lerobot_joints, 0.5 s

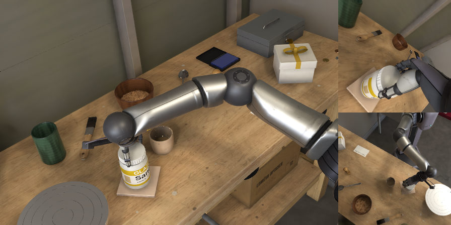R joints 116 44 61 73 77 102 -64, 557 -343 1004, 1 0 -100, -8 -100 0, 66, tips 13 -1 106, 17 78 105, 3 79 105, -11 74 102. Torso joints 738. Camera 419 375 1724, 2 -77 -64, -100 4 -9
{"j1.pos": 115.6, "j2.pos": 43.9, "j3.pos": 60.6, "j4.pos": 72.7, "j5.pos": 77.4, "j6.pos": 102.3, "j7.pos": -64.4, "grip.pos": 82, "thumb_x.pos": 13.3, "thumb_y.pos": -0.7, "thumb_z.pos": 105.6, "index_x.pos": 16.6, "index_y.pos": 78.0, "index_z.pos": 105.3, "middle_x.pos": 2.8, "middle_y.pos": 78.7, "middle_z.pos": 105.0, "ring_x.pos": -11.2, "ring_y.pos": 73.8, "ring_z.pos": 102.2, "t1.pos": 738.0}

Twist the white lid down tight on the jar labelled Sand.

{"j1.pos": 115.1, "j2.pos": 35.3, "j3.pos": 53.8, "j4.pos": 58.8, "j5.pos": 88.6, "j6.pos": 106.5, "j7.pos": -54.4, "grip.pos": 89, "thumb_x.pos": 13.8, "thumb_y.pos": -3.9, "thumb_z.pos": 105.3, "index_x.pos": 16.7, "index_y.pos": 81.6, "index_z.pos": 105.1, "middle_x.pos": 3.2, "middle_y.pos": 82.2, "middle_z.pos": 104.7, "ring_x.pos": -11.0, "ring_y.pos": 77.3, "ring_z.pos": 102.1, "t1.pos": 737.2}
